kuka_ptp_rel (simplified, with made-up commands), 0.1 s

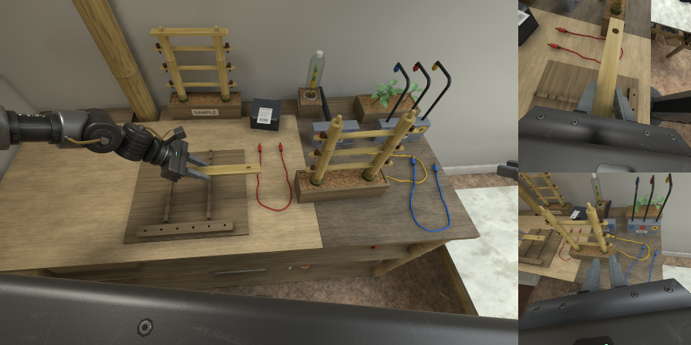R joints 73 105 -84 131 -27 0 -95, 422 -452 398, 69 38 -62, 48 -88 0, 17. L joints 77 48 -118 97 -18 13 -124, 510 200 174, 12 -68 -72, -99 -15 -1, 31. Torso joints 913. Base. Head 5 57. Camera 120 6 795, 54 4 -84, 8 -100 0

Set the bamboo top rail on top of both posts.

L: PTP_REL {A1 1.37, A2 -1.93, A3 1.12, A4 -0.38, A5 -1.42, A6 -0.22, A7 2.18}
L: GRIP(0.8)
